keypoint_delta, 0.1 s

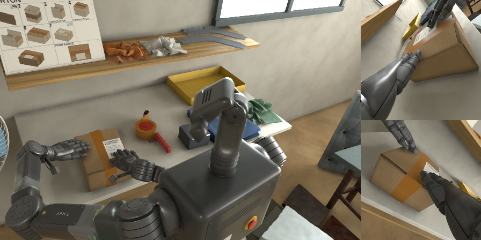R -130 938 853, -10 97 21, -47 -24 85, 31, tips 55 104 75, 27 143 97, 5 155 100, -18 144 98, -40 123 85. L -362 937 890, 3 97 26, -60 23 -77, 30, tips 56 -104 74, 27 -143 96, 4 -154 102, -18 -145 97, -40 -123 85. Base. Camera 1805, 6 60 80, 99 -10 0

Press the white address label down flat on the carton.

R504503490496497510510506484t500500500i500497504m500495506r500498502l500500500 L501506502505497504488506481t499500500i500505506m501505506r500500500l500500500 B500500500
